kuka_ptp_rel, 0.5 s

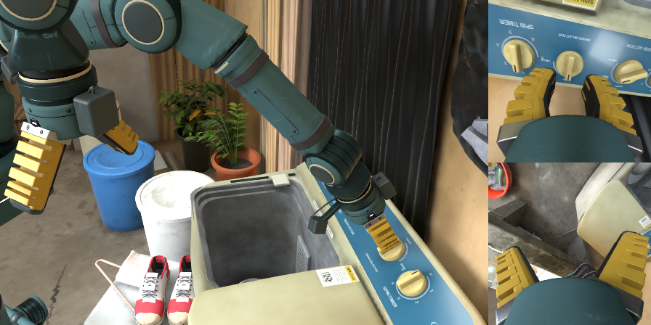R joints -29 33 2 99 -21 60 42, 496 24 1161, 0 0 -100, 0 100 0, 87. L joints 7 67 -26 64 -30 19 54, 728 430 889, 39 35 -85, -67 74 0, 36. Torso joints 190. Camera 855 -233 1431, -44 72 -53, 86 52 -1

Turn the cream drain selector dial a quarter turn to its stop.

R: PTP_REL {A1 -0.01, A2 -0.04, A3 0.00, A4 0.05, A5 0.00, A6 -0.02, A7 0.01}
L: PTP_REL {A1 3.97, A2 5.36, A3 2.53, A4 -8.90, A5 0.76, A6 2.35, A7 -2.56}
L: GRIP(34.4)
